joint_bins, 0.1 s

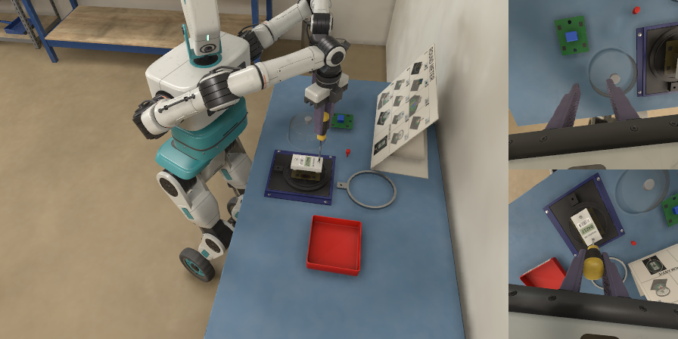R joints 127 -5 -108 59 -48 93 72, 465 57 241, 0 1 -100, 22 97 1, 29. L joints 127 67 -99 127 -64 101 -94, 321 270 178, 0 0 -100, 41 -91 0, 50. Torso joints 324. Base. Camera 852 -764 1057, -42 52 -75, 81 59 -5

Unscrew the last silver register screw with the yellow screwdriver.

134 126 118 129 139 123 168 0 128 128 128 128 128 128 128 100 128 128 128 128
